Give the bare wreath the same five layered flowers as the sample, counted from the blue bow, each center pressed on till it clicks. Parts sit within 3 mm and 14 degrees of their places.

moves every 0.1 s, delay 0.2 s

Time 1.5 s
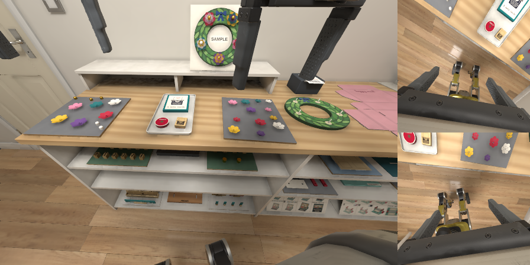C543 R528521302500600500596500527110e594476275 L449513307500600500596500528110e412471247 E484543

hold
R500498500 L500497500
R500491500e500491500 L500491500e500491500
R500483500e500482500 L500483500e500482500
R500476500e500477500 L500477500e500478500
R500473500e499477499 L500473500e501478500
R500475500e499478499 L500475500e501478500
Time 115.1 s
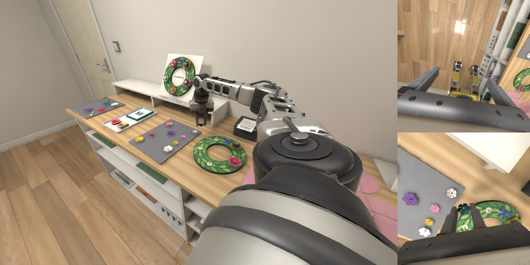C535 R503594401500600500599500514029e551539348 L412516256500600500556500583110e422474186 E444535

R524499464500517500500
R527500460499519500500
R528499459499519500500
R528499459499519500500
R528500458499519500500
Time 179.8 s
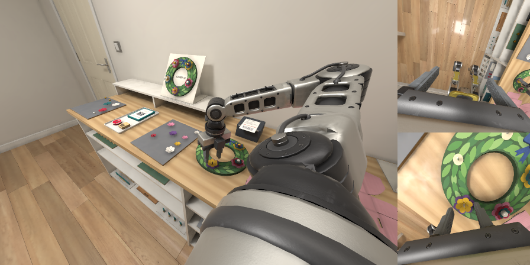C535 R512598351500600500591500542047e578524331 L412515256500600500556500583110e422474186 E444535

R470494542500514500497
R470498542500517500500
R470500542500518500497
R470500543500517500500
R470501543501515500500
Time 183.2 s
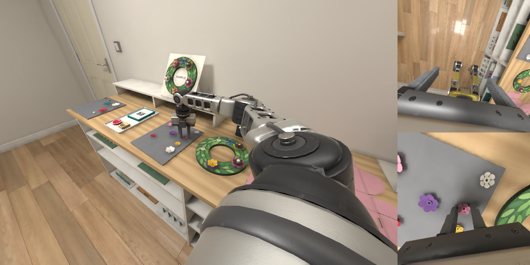C535 R481608394500600500600500492029e538549349 L412515256500600500556500583110e422474186 E444535

R510473485500496500500
R520477472500492500500
R527483463500488500500
R530490458499486500500
R530495456499483500500
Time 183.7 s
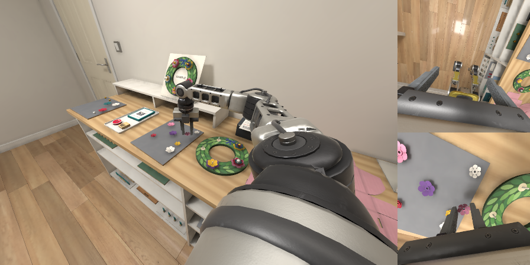C535 R487597386500600501600500500029e546545348 L412515256500600500556500583110e422474186 E444535

R530496456499482500500
R530497456499483500500
R530498456499484500500
R529501457499486500500e531475475
R527505461498488500500e526480476
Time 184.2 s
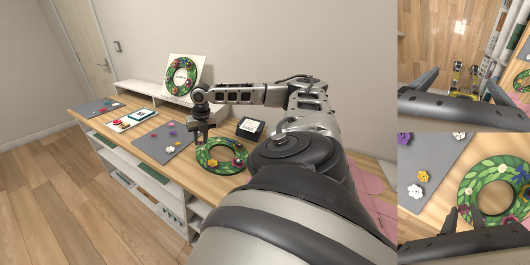C535 R504594361499600501594500533029e572529337 L412515256500600500556500583110e422474186 E444535

R519510472498492500500
R512513483499497500500
R505510492
hold
hold
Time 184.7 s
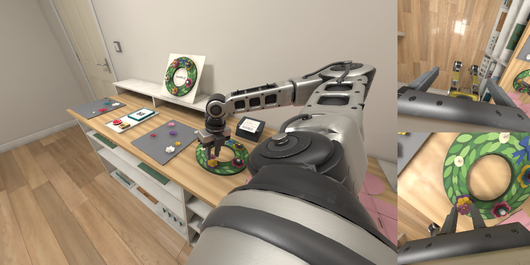C535 R513599348499600500590501544029e580522329 L412516256500600500556500583110e422474186 E444535

R500500500
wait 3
R501505500
R501509500
R501510500
R500509501
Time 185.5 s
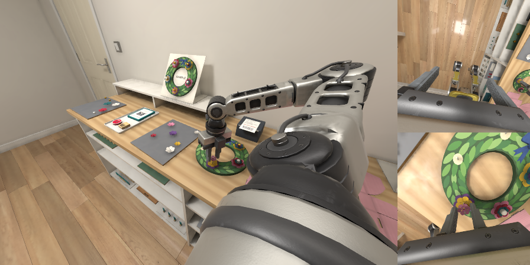C535 R513601348499600500590501544029e580523330 L412515256500600500556500583110e422474186 E444535

R500508501
R500507500
R500505500
R500502500
hold
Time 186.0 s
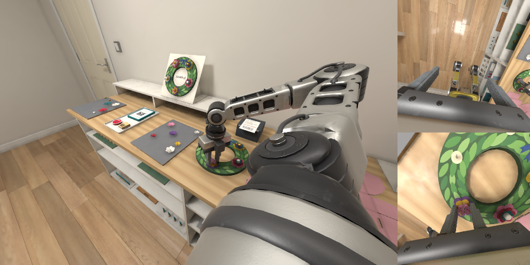C535 R514605348499600500590501544029e579523331 L412516256500600500556500583110e422474186 E444535

hold
hold
R500500500500500500507
hold
hold
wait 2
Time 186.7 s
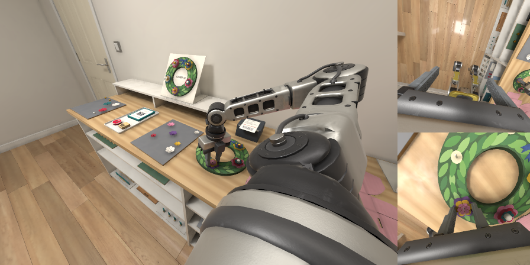C535 R514605348499600500590501544036e579523331 L412516256500600500556500583110e422474186 E444535

hold
R500488501
R498477505500501500497
R494478521500504500500
R490485538500508499497
R486492548500512499500
R485497552500515500497
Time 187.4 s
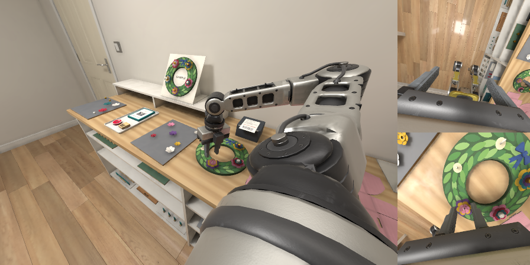C535 R511596357500600500593500538030e577525332 L412515256500600500556500583110e422474186 E444535

R485500553500517500500
R485502553501518500497
R485502552501518499500
R486501548501517499500
R489501538501514500500
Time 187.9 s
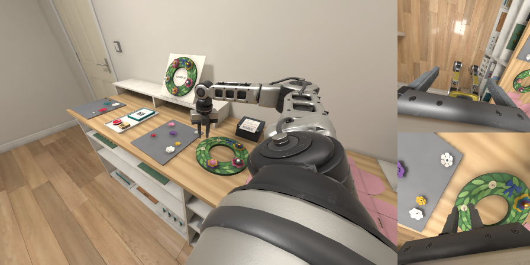C535 R503596385500600499600500508024e562537343 L412515256500600500556500583110e422474186 E444535

R493500528501510500500
R497500515
R499500505
hold
hold
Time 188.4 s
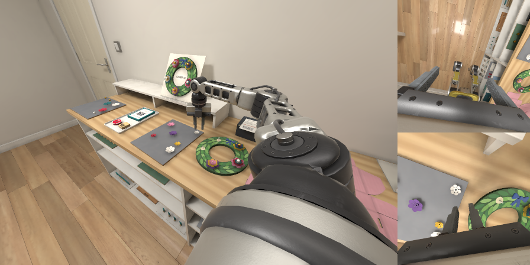C535 R500596397500600499600500493024e552542347 L412516256500600500556500583110e422474186 E444535

B502500500
B505500500
B510500500
B516500500
B522500500
B527500500
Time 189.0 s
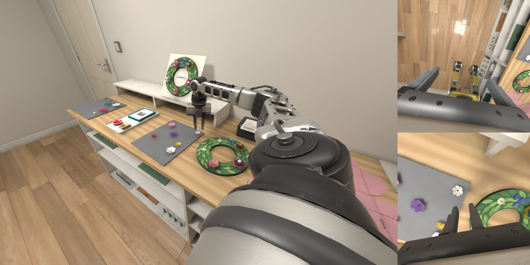C535 R500596397500600500600500493024e552542347 L412515256500600500556500583110e422474186 E444535

B531500500
B536500500
B541500500
B545500500
B549500500
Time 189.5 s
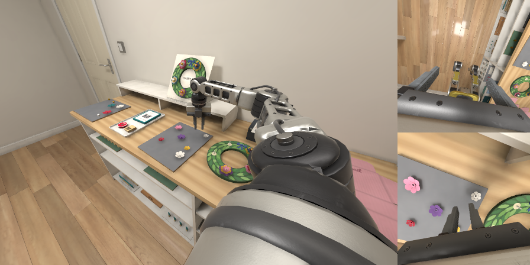C535 R500596397500600500600500493024e550542349 L412515256500600500556500583110e420474188 E444535

B553500500
B557500501
B561500501
B564500500
B566500500
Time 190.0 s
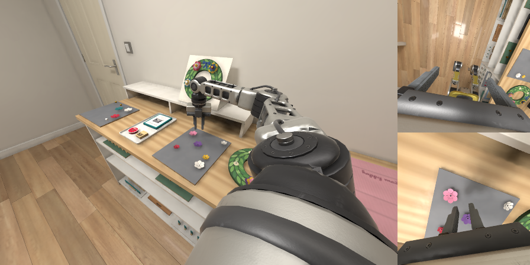C535 R500596397500600500600500493024e549542349 L412515256500600500556500583110e419474188 E444535

B568500500
B571500500
B573500500
B574500500
B574500500
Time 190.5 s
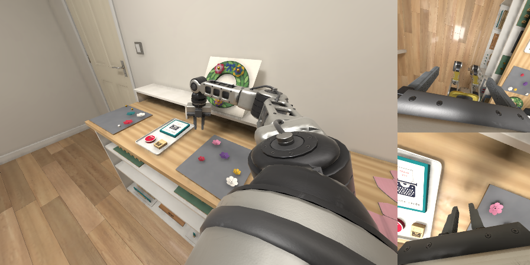C535 R500596397500600500600500493024e548542349 L412515256500600500556500583110e419474188 E444535

R500500500 B575500500
B575500501
B575500501
B574500500
B573500500
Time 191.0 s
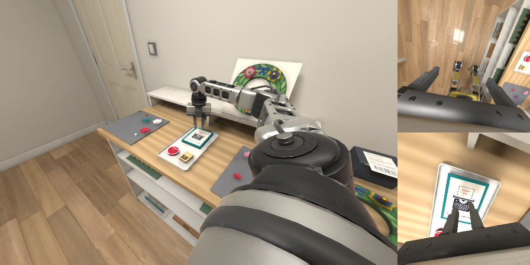C535 R500596397500600500600500493024e548542349 L412516256500600500556500583110e419474188 E444535

B571500500
B569500500
B567500500
B565500500
B562500500
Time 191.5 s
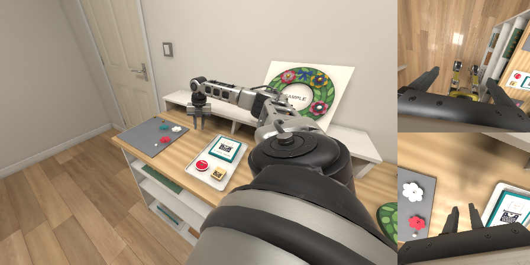C535 R500596397500600500600500493024e549542349 L412516256500600500556500583110e419474188 E444535

B559500500
B555500501
B551500501
B547500500
B542500500
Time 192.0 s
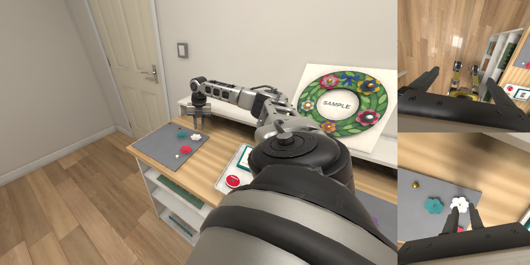C535 R500596397500600500600500493024e550542348 L412516256500600500556500583110e420474188 E444535

B538500500
B533500500
B528500500
B523500500
B518500500
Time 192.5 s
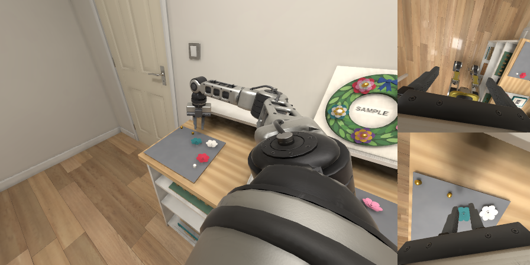C535 R500596397500600500600500493024e552542347 L412516256500600500556500583110e422474186 E444535

B513500500
B507500500
hold
hold
hold
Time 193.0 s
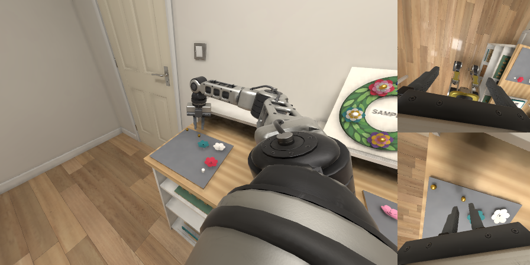C535 R500596397500600500600500493024e552542347 L412516256500600500556500583110e422474186 E444535

hold
R500510501
R501519502
R501521503500501500500
R500518502
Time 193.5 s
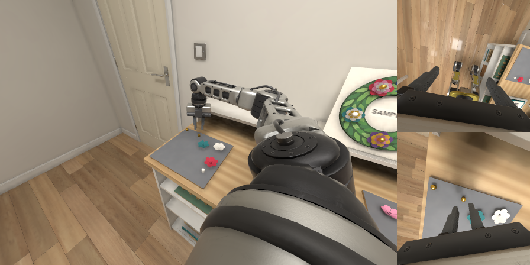C535 R500599397500600500600500493024e551543347 L412516256500600500556500583110e422474186 E444535

R500516501
R500514500
R500509500
hold
hold
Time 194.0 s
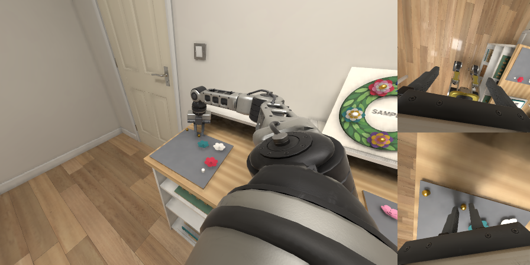C535 R500607398500600500600500492024e551546347 L412516256500600500556500583110e422474186 E444535

R500499500500500500476
hold
hold
hold
hold
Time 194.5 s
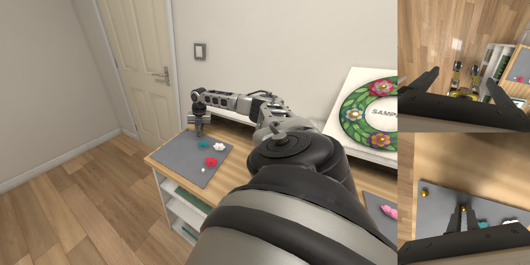C535 R500608398500600500600500492012e551545347 L412516256500600500556500583110e422474186 E444535

hold
hold
hold
R501500500
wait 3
R500492500
R500484500
R500476500
R500473499
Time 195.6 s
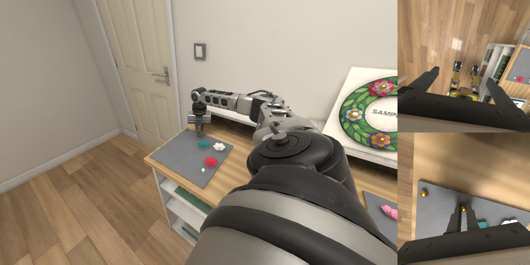C535 R500605398500600500600500492012e551545347 L412516256500600500556500583110e422474186 E444535

R500475500
R501482500
R501491500
hold
hold
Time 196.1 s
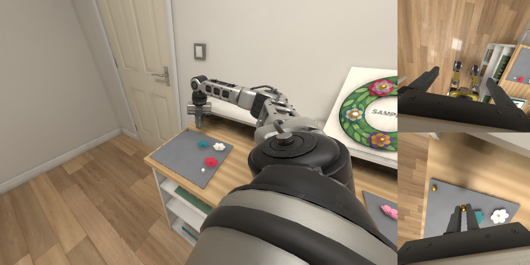C535 R500594398500600500600500492012e552542347 L412516256500600500556500583110e422474186 E444535

hold
B499500500
B495500500
B490500500
B485500500
B479500500
